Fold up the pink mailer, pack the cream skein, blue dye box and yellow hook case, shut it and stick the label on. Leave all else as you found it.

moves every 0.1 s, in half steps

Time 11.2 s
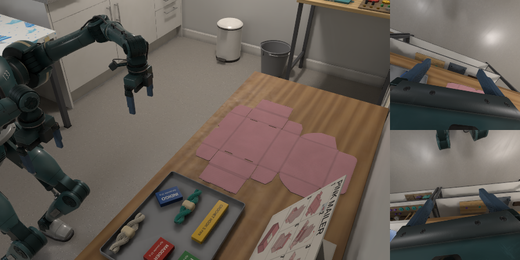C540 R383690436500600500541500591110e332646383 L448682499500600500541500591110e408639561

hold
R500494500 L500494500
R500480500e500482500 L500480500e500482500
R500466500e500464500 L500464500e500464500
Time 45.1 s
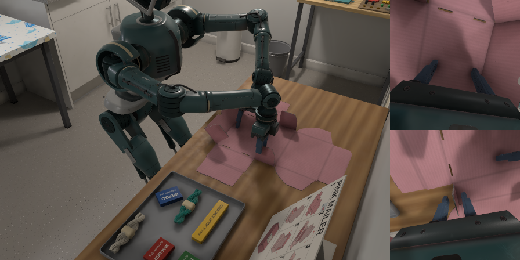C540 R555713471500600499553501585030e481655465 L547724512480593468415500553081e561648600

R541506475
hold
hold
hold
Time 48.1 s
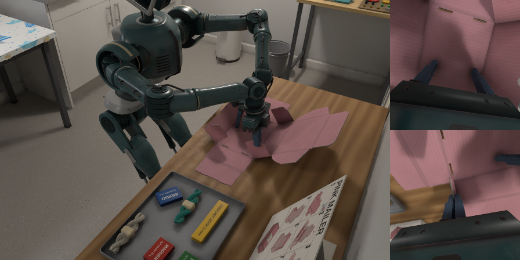C540 R549709474516598488554501584003e469651456 L547724512480593468416500554081e561648600

R459516532497496490500
R460522531498496492500
R462530530496496493500e476500487
R465536528495498491500
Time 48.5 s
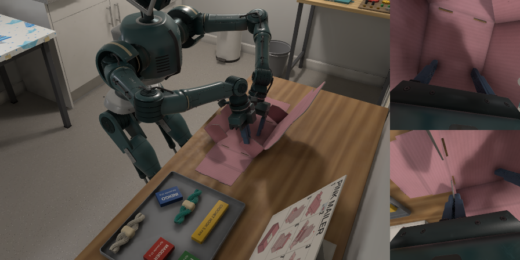C540 R541711479525595483553501585003e462651452 L546724512480593468416500554081e561648600

R469542523497498490504
R472546519496496493500 L502514503502498499494
R483536515498496497500 L504478519508498493500
L507434535515498486500
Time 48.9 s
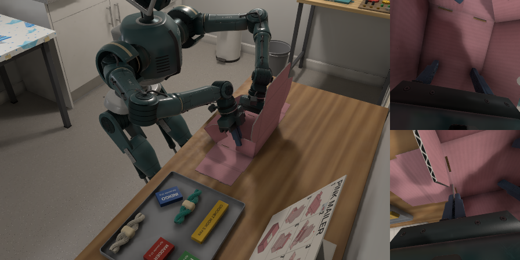C540 R536717483533592479553501585003e459653450 L547723514481594471415500553075e561646601

L508398540516498484494
L506396545517498483500e480416521
L508410560519498481494e478420530
L508428579521498480500e478430541
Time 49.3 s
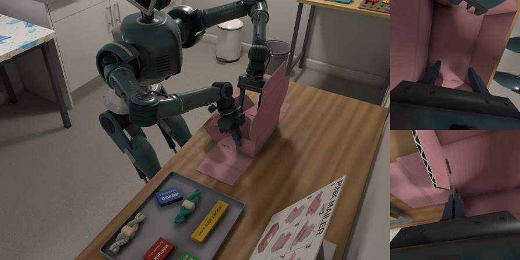C540 R536717483533592479552501585003e459653450 L548702524494598482415505553063e558629606

L508458598523498479494
L506484604521498480500
L504498570513500487495
L502502527
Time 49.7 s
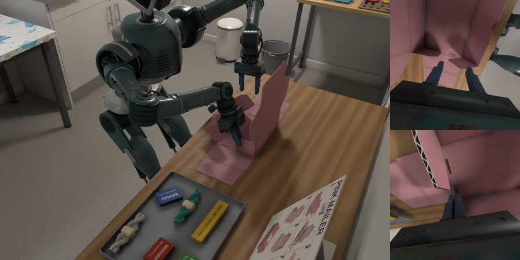C540 R536717483533592479553501585003e459653450 L550697542507600494415509553052e555621617

L500502504503500501500
hold
R498508501502500503490 L500504500
L498518501
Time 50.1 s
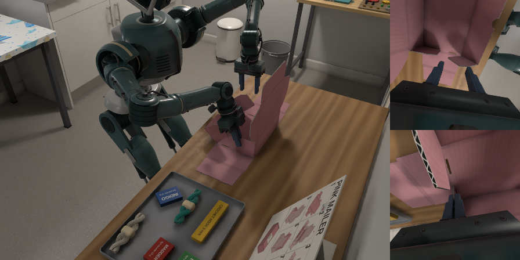C540 R536717483532592479553501585003e459653450 L550697543507600495415509553052e555621617

L498534504
L499534503
L503524501
L512510493
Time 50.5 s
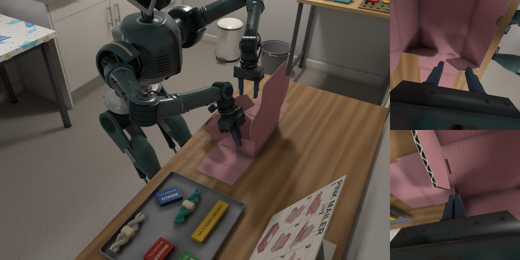C540 R536717483532592479553501585003e459653450 L549703543507600495415508553052e556624616

L522504487
L527506484e501504486
L527508484e501504486
L527508484
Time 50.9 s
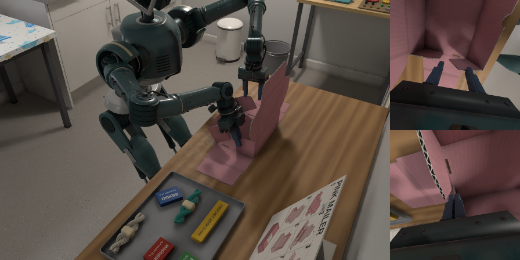C540 R536717483532592479553501585003e459653450 L553703541507600496415508553052e556625614

L527510484
L527512484
L527514484
L526516485
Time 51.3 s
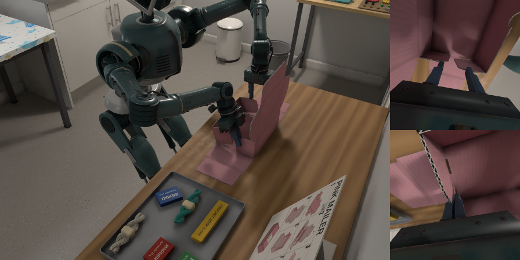C540 R536717483532592479553501585003e459653450 L560704537507600496415508553052e557627611

L526518485
L524526486
L521530488
L512524493
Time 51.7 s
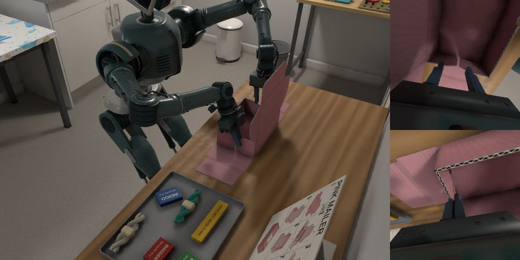C540 R536717483532592479553501585003e459653450 L564707534507600495415508553052e558630608

R500508500501500502518
hold
hold
hold
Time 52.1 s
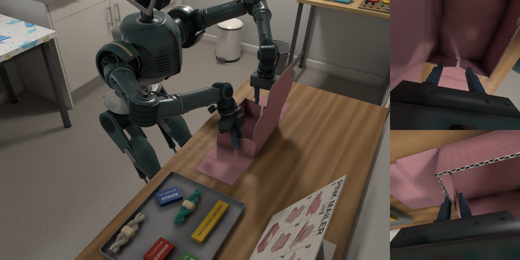C540 R536718483532593480553501585021e459653450 L565707534506600496415507553053e558630608

R499494498
R498460497502500503500
R493428488503500510492
R475440462504500514500
